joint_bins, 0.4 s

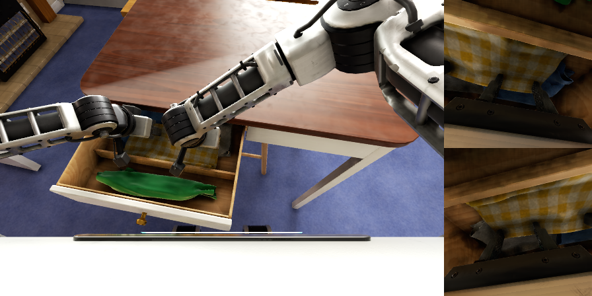R joints 85 -8 -125 91 59 -68 -57, 391 55 699, 39 -7 -92, 17 98 0, 60. L joints 45 57 -79 114 -145 60 58, 424 218 699, 43 -8 -90, 18 98 0, 60. Torso joints 337. Base. Head 0 62. Camera 104 0 1191, 47 0 -88, 0 -100 0

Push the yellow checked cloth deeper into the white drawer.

123 129 129 128 113 119 132 138 126 127 129 128 120 126 132 138 128 128 128 128 128 128
